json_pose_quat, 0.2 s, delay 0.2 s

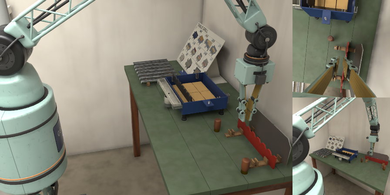R 896 -52 133, -2 1 -100, 100 4 -2, 17. Base. Camera 337 -987 795, 13 86 -49, 99 -17 -3
{"arm": {"position": [0.896, -0.052, 0.133], "rotation": [0.009, -0.693, -0.721, 0.002], "gripper": 0.017}, "base": [0.000, 0.000, 0.000]}

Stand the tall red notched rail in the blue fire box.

{"arm": {"position": [0.923, -0.104, 0.111], "rotation": [-0.001, -0.695, -0.719, 0.001]}}
